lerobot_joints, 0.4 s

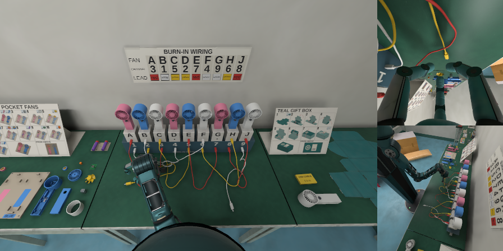R joints -27 11 113 -7 -86 -113, 452 257 79, 5 58 -81, -87 43 25, 28, tips 0 -23 152, 19 11 152, -19 11 153. Torso joints 660. Base. Head 0 46. Camera 111 0 757, 70 0 -72, 0 -100 0
{"j1.pos": -27.1, "j2.pos": 11.1, "j3.pos": 113.0, "j4.pos": -7.0, "j5.pos": -86.4, "j6.pos": -112.7, "grip.pos": 19, "thumb_x.pos": 0.0, "thumb_y.pos": -22.6, "thumb_z.pos": 152.1, "index_x.pos": 19.5, "index_y.pos": 11.2, "index_z.pos": 151.9, "middle_x.pos": -19.5, "middle_y.pos": 11.2, "middle_z.pos": 152.6, "t1.pos": 660.1, "forward.pos": 0.0, "left.pos": 0.0, "turn_left.pos": 0.0, "pan.pos": 0.1, "tilt.pos": 45.7}

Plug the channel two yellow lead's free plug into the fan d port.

{"j1.pos": -29.4, "j2.pos": 14.0, "j3.pos": 107.0, "j4.pos": -2.8, "j5.pos": -85.4, "j6.pos": -120.1, "grip.pos": 19, "thumb_x.pos": 0.0, "thumb_y.pos": -22.7, "thumb_z.pos": 152.0, "index_x.pos": 19.7, "index_y.pos": 11.2, "index_z.pos": 152.0, "middle_x.pos": -19.3, "middle_y.pos": 11.3, "middle_z.pos": 152.2, "t1.pos": 660.1, "forward.pos": 0.0, "left.pos": 0.0, "turn_left.pos": 0.0, "pan.pos": 0.1, "tilt.pos": 45.8}
